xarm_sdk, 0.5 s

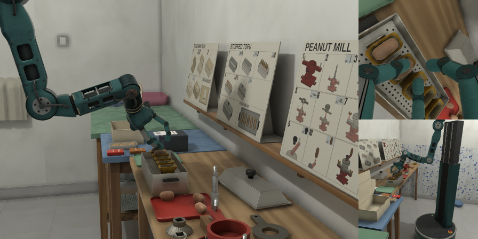R 480 -202 926, 50 -38 -78, -21 -93 31, 28, tips 0 -23 153, 19 11 152, -19 11 153. Base. Camera -483 -1101 1259, 75 64 -19, 65 -76 0
arm.set_servo_cartesian([479.7, -201.6, 925.9, 158.4, -32.7, -0.8])
arm.set_gripper_position(161)
arm.move_thumb(0.0, -22.6, 152.5)
arm.move_index(19.1, 11.0, 151.6)
arm.move_middle(-19.2, 11.1, 152.8)
base.move(0.0, 0.0, 0.0)

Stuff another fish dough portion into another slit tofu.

arm.set_servo_cartesian([430.2, -304.8, 930.8, 157.6, -33.0, -29.5])
arm.set_gripper_position(179)
arm.move_thumb(0.0, -23.9, 152.5)
arm.move_index(20.7, 11.8, 152.6)
arm.move_middle(-20.0, 11.0, 152.8)
